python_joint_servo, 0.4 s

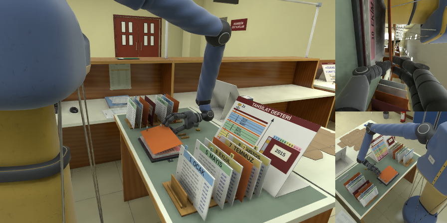R joints 62 63 -128 70 -57 88 -32, 392 -519 879, -28 95 -12, -4 11 99, 0, tips 0 -10 176, 15 10 178, -15 12 179. Torso joints 923. Base. Camera -664 -379 1333, 94 -12 -33, -12 -99 3
arm.servo_j([1.074, 1.098, -2.230, 1.215, -0.997, 1.542, -0.551])
arm.gripper.move(0.000)
arm.move_thumb(0.000, -0.010, 0.176)
arm.move_index(0.015, 0.010, 0.178)
arm.move_middle(-0.015, 0.012, 0.179)
torso.move(0.923)
base.move(0.000, 0.000, 0.000)

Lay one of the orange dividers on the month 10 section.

arm.servo_j([0.930, 1.278, -1.889, 1.404, -0.953, 1.135, -0.356])
arm.gripper.move(0.016)
arm.move_thumb(0.000, -0.021, 0.176)
arm.move_index(0.015, 0.019, 0.178)
arm.move_middle(-0.015, 0.020, 0.178)
base.move(0.000, 0.000, 0.001)
